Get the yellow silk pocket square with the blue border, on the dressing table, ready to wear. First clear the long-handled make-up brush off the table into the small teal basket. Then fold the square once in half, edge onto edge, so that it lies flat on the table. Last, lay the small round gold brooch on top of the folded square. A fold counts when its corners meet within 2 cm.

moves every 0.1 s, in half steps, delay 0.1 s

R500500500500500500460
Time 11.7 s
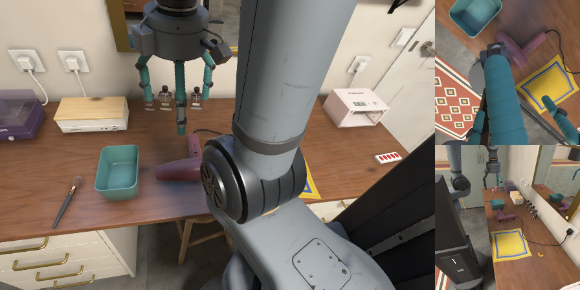C548 R490582346500600499484501599128e515486297

R487506498500502500460
R470514494500508500460
R447522490500512500460
R431530486500516500460
R419536483500518500460
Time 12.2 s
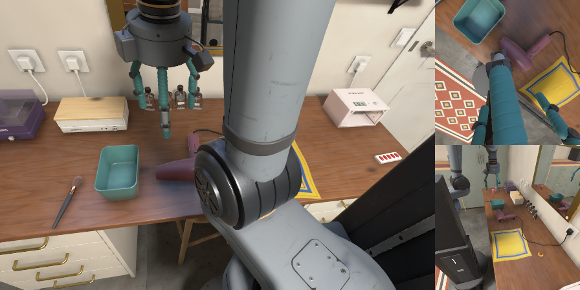C548 R482586344500600499490501600103e511487299

R410540480502520501460
R403542479501522503460
R401542478501522503467
R402542481501522503500
R402542481501522503500
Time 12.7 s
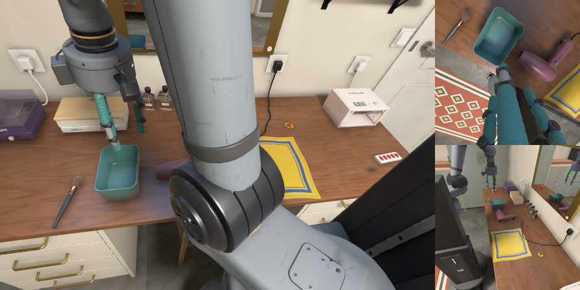C548 R457597339501600499511501599058e492491303

R405546480501522503500
R407550481501522503500
R410554483501524503500
R412558483501524503500
R417564483501522503500
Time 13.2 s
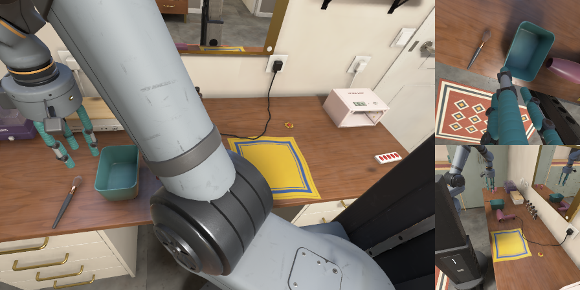C548 R432611333501600499532500595048e471501305

R420570485501522503500
R430568488501520503500
R441564489501518503500
R453554490503514504500
R465544494501512503500
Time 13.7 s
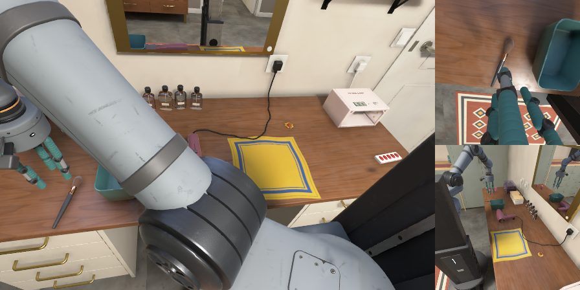C548 R413629329501600499549500587048e453518306

R479528498501508503500
hold
hold
hold
R500504500
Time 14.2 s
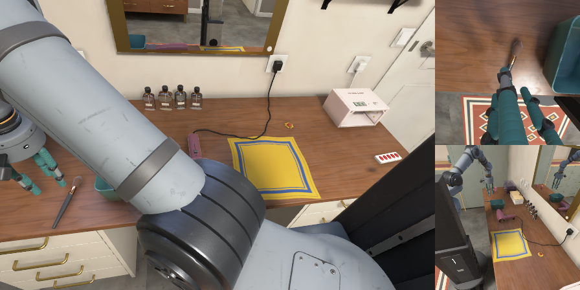C548 R409634329500600500553500585048e449523306

R501518498
R502534496
R502546496500502500500
R501552498
R500552500
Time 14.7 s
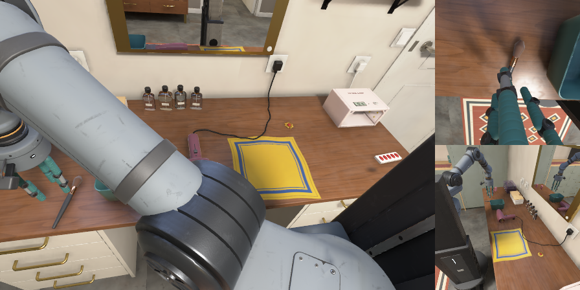C548 R409642328500600500554500584048e447527306

R500548500
R500540500
R500534500
R500530500
R500524500
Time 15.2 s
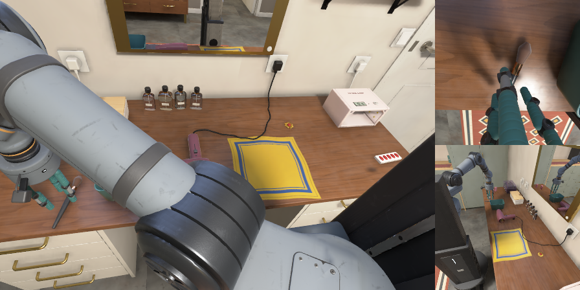C548 R410655328500600500554500584048e444537308

R500518500
R499512502
R500508500
hold
hold
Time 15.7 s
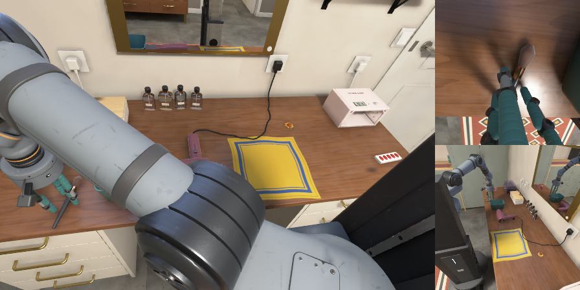C548 R409658328500600500554500584048e443539309

hold
R500500500500500500460
R500500500500500500460
R500500500500500500460
R500500500500500500460
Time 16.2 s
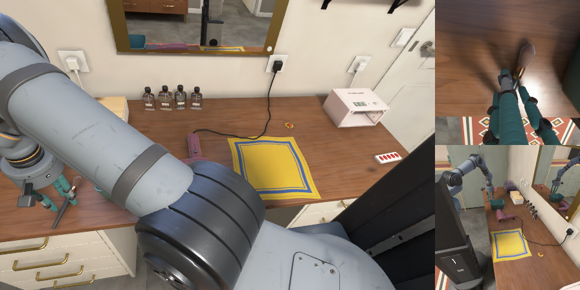C548 R409658328500600500554500584036e443539308

hold
hold
hold
hold
hold
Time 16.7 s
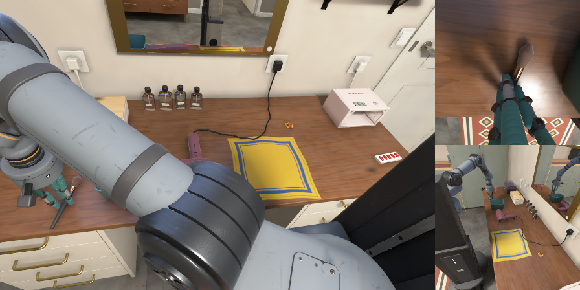C548 R409658328500600500554500584021e443539308

hold
hold
hold
R500486500
R500466500
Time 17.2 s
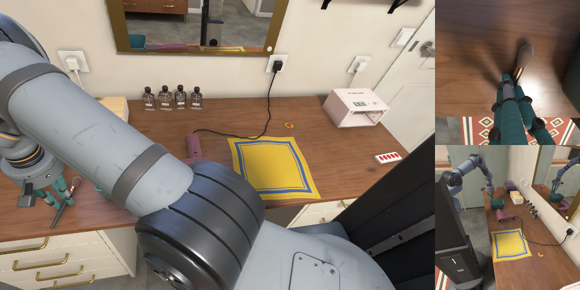C548 R410658328500600500554500584021e443539308

R500444500
R500424500
R504408502500504500500
R509398504498512499500
R529410514499518497500
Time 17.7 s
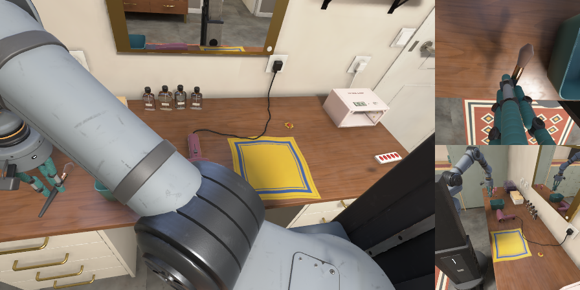C548 R410638328499600500556500583021e447526306

R557436533499520497500
R581466549498520499500
R592490559498520499500
R587504554501520498500
R579508548501518498500
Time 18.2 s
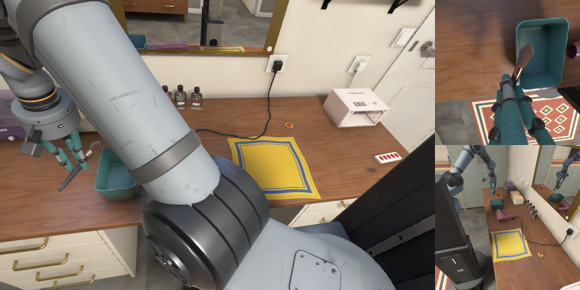C548 R428626340499600500570501571021e461513310

R566506539501514498500
R552504530500510500500
R535502519500508500500
R515502510501504498500
hold
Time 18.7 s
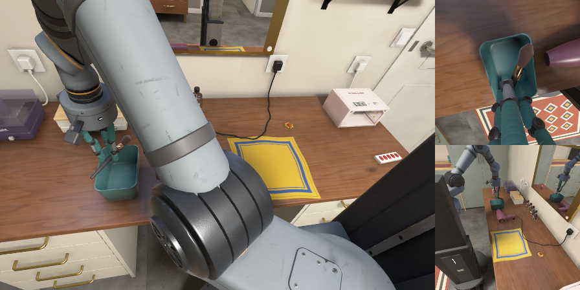C548 R442627348499600500578501563021e469510318

hold
hold
R502518501
R502540501
R501554503
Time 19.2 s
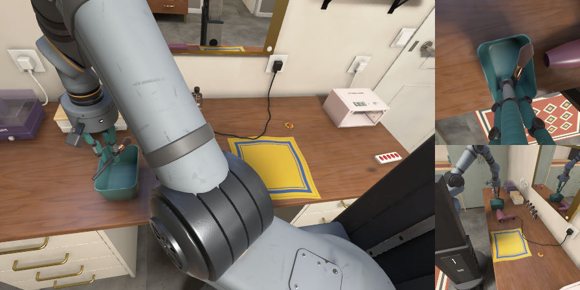C548 R443630348500600500578500563021e469511318

R501558503500498500500
R501560503
R501558503
R500552500
R500546500
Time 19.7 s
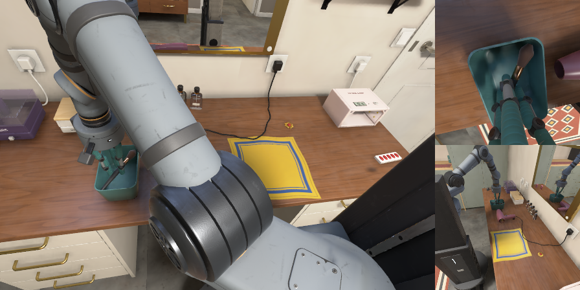C548 R443646348500600500577500564021e464522324

R500538500
R500532500
R500524500
R500516500
R500508500
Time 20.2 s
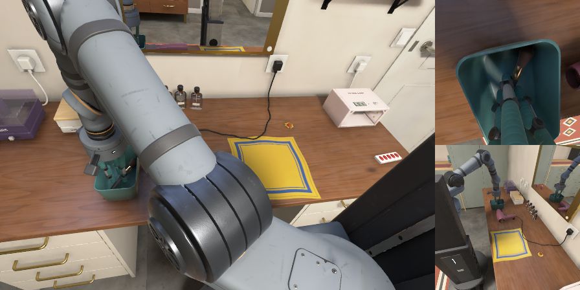C548 R443655348500600500577500564021e461529327

hold
hold
hold
R500500500500500500512
hold
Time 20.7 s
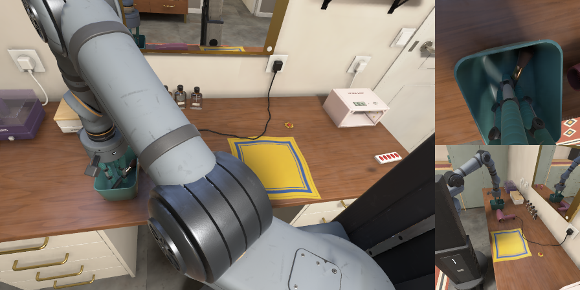C548 R443656348500600500577500564021e461530327

hold
hold
hold
hold
hold
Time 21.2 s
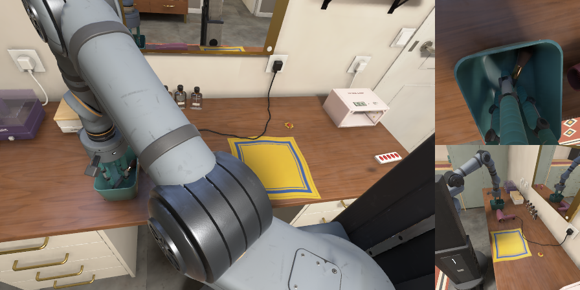C548 R443656348500600500577500564033e461530327

hold
R500490500
R500472500
R500450500
R500432500
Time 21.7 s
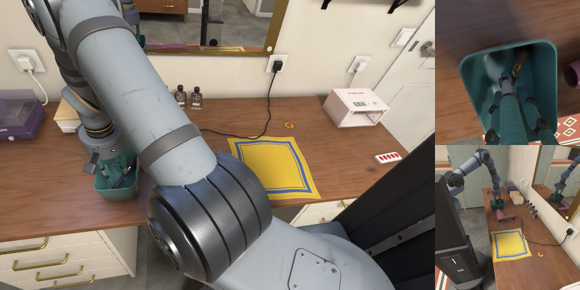C548 R443652348500600500577500564033e462528326

R500422500
R501416498
R503424499
R500438500
R500460500
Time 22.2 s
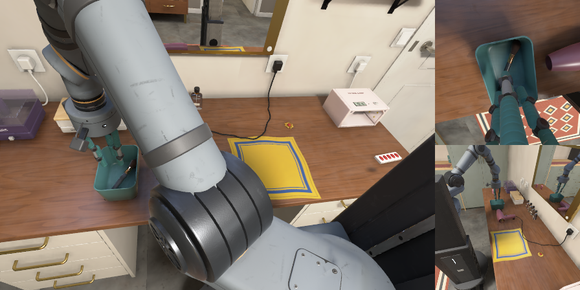C548 R443631348500600501577500564033e468513320

R500482500
hold
hold
hold
B494500500
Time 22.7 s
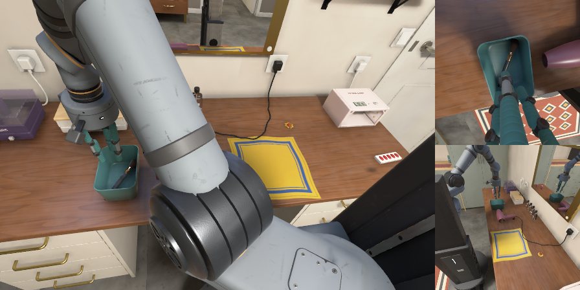C548 R443627348500600500577500564033e470510318

B484500500
B473500500
B463500500
B454500500
B446500500
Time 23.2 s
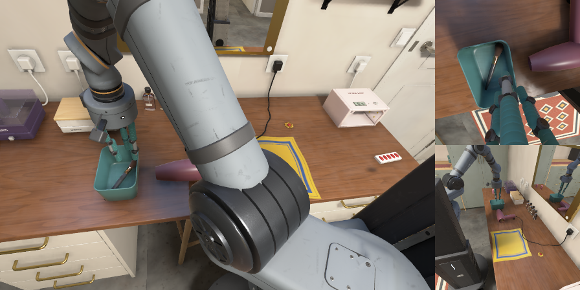C548 R456627350500600500577500564033e480510320

B440500500
B437500500
B434500501
B435500501
B437500500
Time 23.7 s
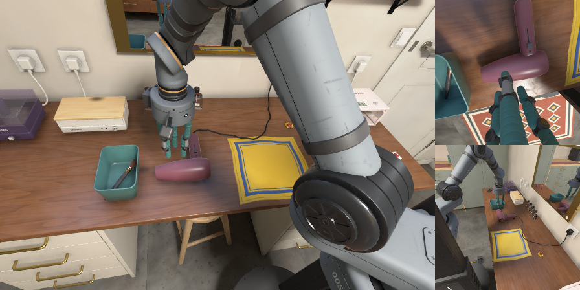C548 R489627356500600500577500564033e512510325

B441500500
B446500500
B454501500
B463501500
B473499500
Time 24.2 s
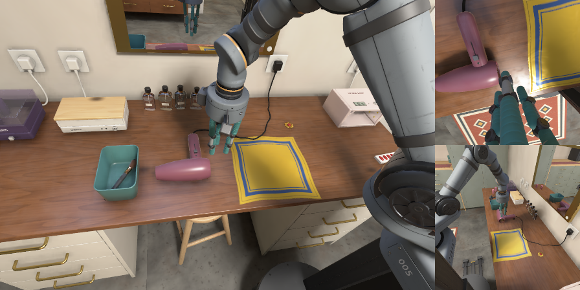C548 R519627360500600500577500564033e543510330

B484499500
B494501500
hold
hold
hold
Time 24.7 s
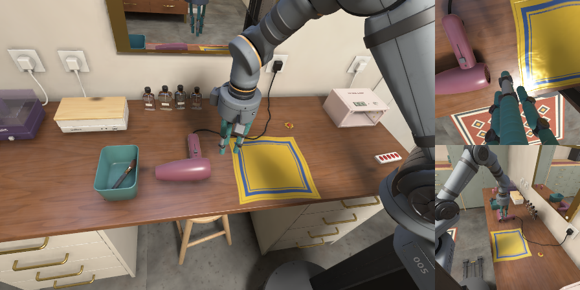C548 R524627361500600500577500564033e551510331

hold
hold
hold
hold
hold
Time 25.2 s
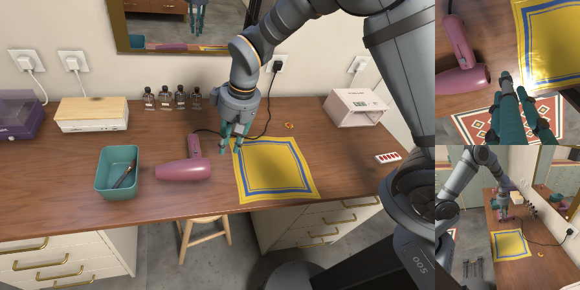C548 R524627361500600500577500564033e551510331

R507504508500508500487
R514506516502514501500
R522510524502520501500
R528512529501526503500
R531514536501532503500
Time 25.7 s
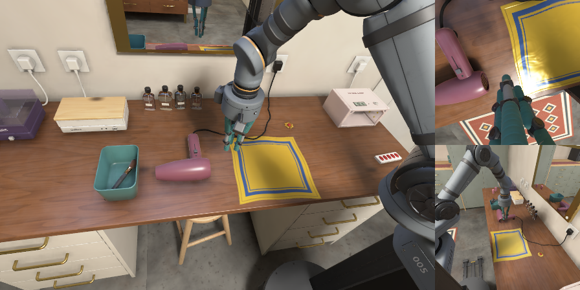C548 R528629365500600501584500554020e552511333

R534516539502534501500
R534516539504534502500
R536516540504536502500
R536516540504536502500
R536516540502534501500
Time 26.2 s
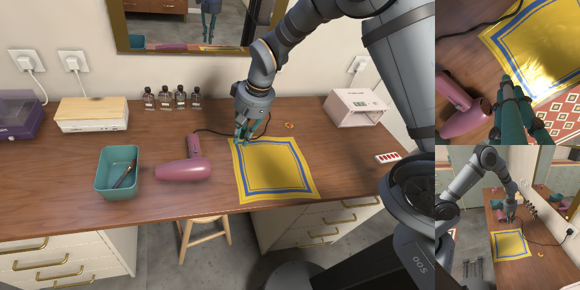C548 R537633376498600503597501524020e558514340

R535516537501534503500
R534516539503536504500
R534516539504536502500
R533516537504534502500
R530518535504532502500
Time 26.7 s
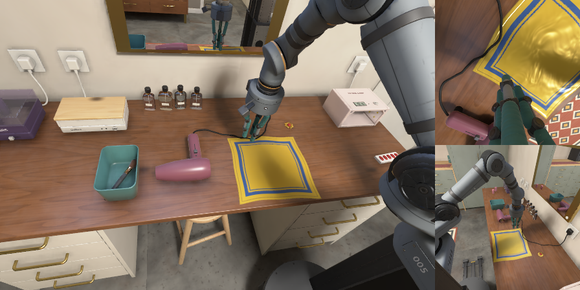C548 R547638387498600506599502490020e563518348

R529520532502530501500
R524522528502526501500
R522524524502522501500
R518534522502514501500
R517542520
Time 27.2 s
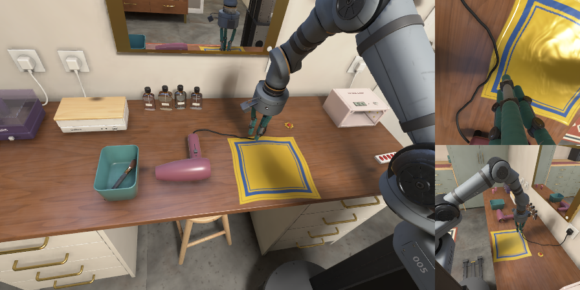C548 R554644394499600507594504466020e567524353

R514544516
R510542512
R504536504
R499530502
R500522500
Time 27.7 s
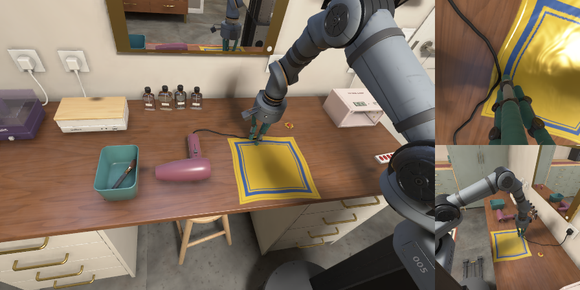C548 R556655397499600507594504465020e568533359

R500516500
hold
hold
hold
hold
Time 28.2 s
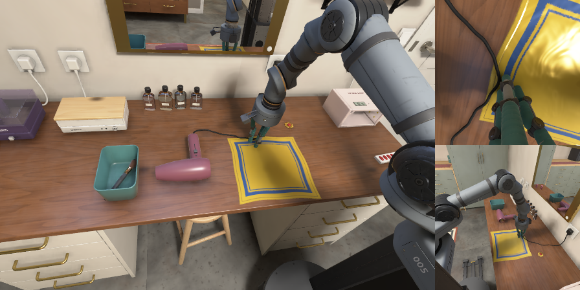C548 R556658397499600508594504465020e568536360

R500504500
R499506502
hold
hold
R496502512496500498540
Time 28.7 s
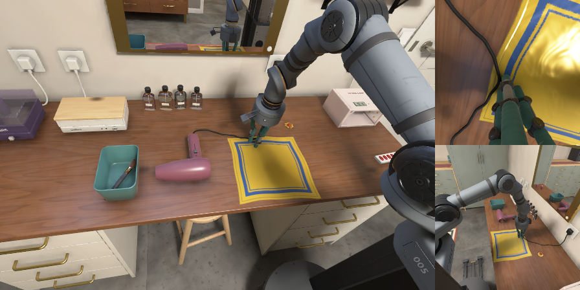C548 R556658397499600507594504465020e568536360

R496500522494500499540
R497500523496502500540
R497500519497500501540
R496502516498500499540
R499504515498500499540
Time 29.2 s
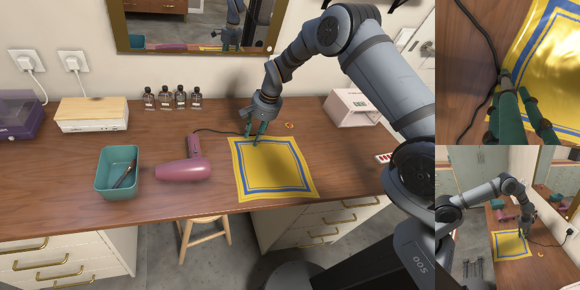C548 R555658402499600503594502465046e569539363

R499504515500500500538
R497506514
R497504510500500500500
R499502506
R500492504
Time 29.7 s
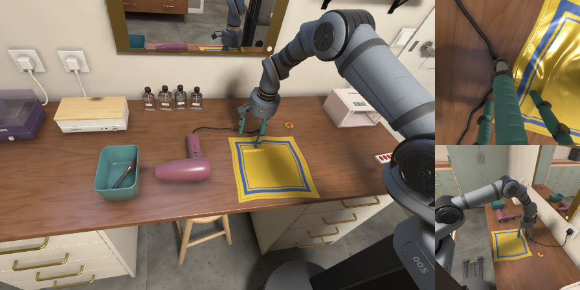C548 R555659406500600502594501465088e569542365

R499482502
R500474500
R500476500
R500484500
hold
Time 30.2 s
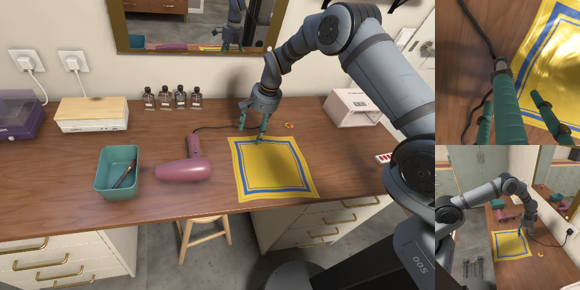C548 R555654406500600503594501465088e569539364

R500500500
hold
R498498499500502500460
R493490488500508500460
R487480471500514500460
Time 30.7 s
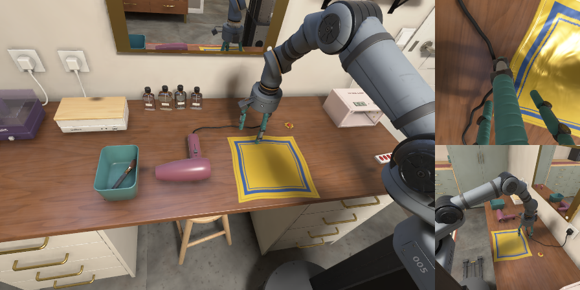C548 R555653406500600503593501463085e569538364

R479470456499522502460
R473464446497528501464
R468462435498532499500
R465464427498534499500
R461472421497536501500
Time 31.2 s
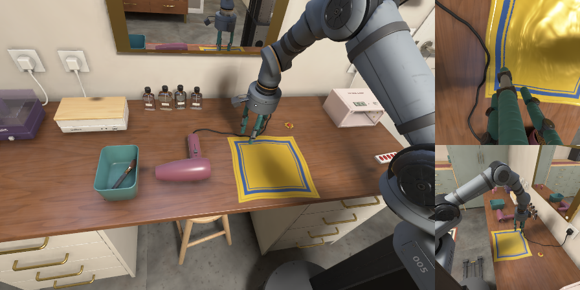C548 R548644392500600502581501442043e564528355

R461480421496536500500
R467490428496532498500
R469496436498528499500
R475502447498516499500
R480504459
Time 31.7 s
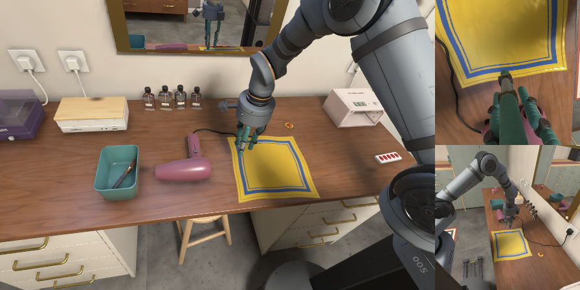C548 R538640372500600501561501421038e556520340

R488502479
R496500494499500502500
hold
hold
R499518502
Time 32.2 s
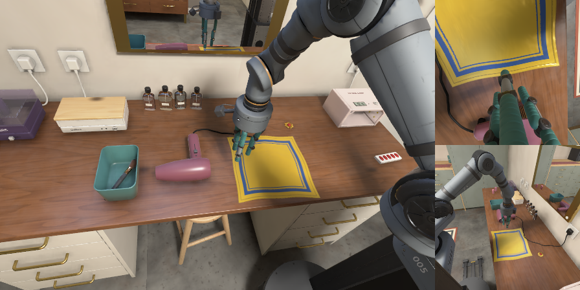C548 R537641368500600500560500420038e554519337

R498538504
R498548504
R500546504
R502542501
R500536500
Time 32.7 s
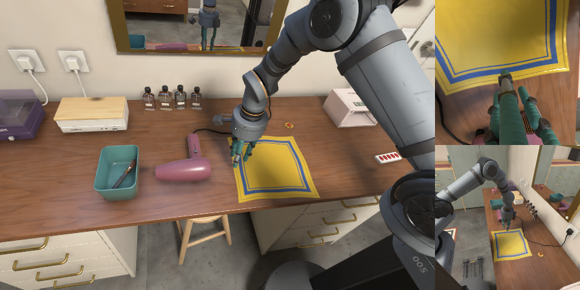C548 R537651369500600500560500420038e552526341

R499530502
R499526502500500500500
R500520500
R500512500
R500506500
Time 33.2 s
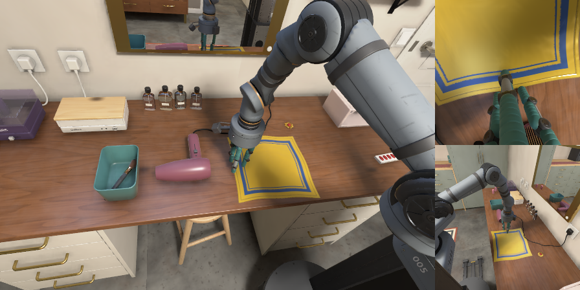C548 R536658369500600500560500420038e551533343

hold
hold
R500504500500500500490
R500504500500500500490
R500506500500500500490
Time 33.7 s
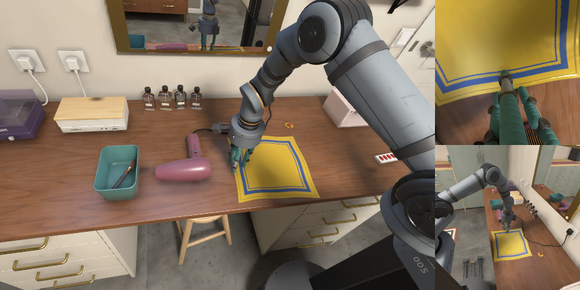C548 R536658369500600500560500420035e551533343

R500504500500500500490
R500504500500500500490
R500504500500500500490
R500502500500500500491
R500502500500500500492
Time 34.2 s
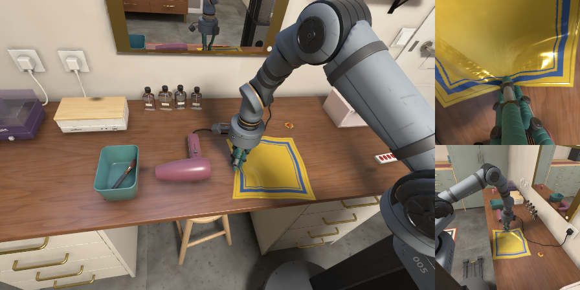C548 R536659369500600499560499420012e551534343

hold
hold
hold
hold
hold
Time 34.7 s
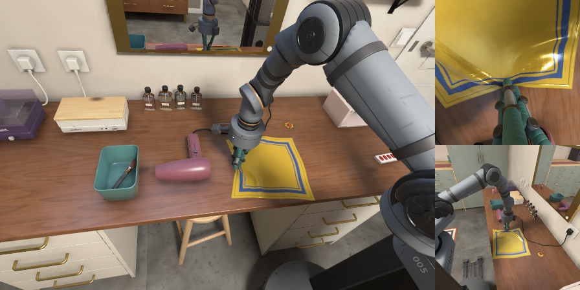C548 R536659369500600500560499420006e551534343

hold
hold
hold
hold
hold
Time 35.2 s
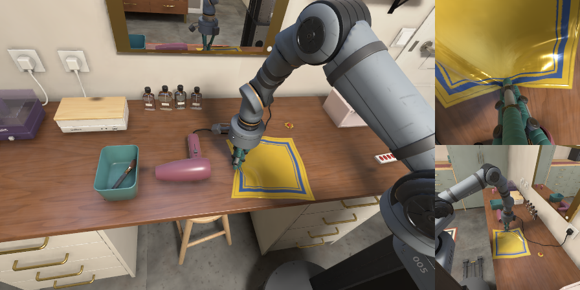C548 R536659369500600500560499420006e551534343

hold
hold
hold
hold
hold
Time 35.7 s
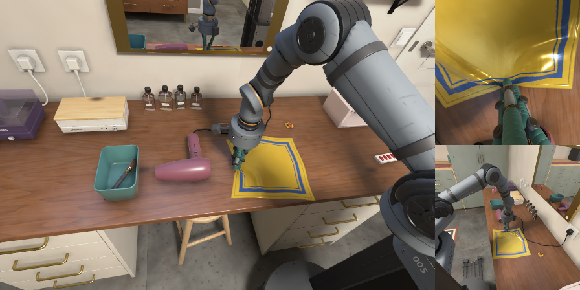C548 R536659369500600500560499420006e551534343

hold
hold
hold
hold
hold
